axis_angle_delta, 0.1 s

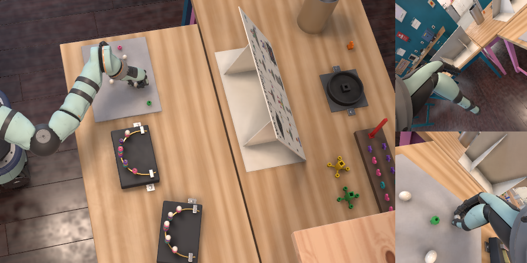R 640 -279 12, 0 0 -100, 95 -33 0, 7, tips 13 28 104, 20 48 105, 5 48 105. L 513 226 314, 0 0 -100, -100 0 0, 81, tips 13 10 103, 18 -89 104, 3 -90 105. Base. Camera 340 -1145 1874, 21 32 -92, 93 -34 9

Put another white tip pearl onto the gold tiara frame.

right position: 0.0 -0.1 0.3; rotation: 0.25 0.01 -0.97 0.1; gripper: 0.0; thumb: 0.1 0.9 -0.3; index: -0.1 -0.5 -0.2; middle: 0.0 -0.4 -0.1
left position: 0.0 0.0 0.0
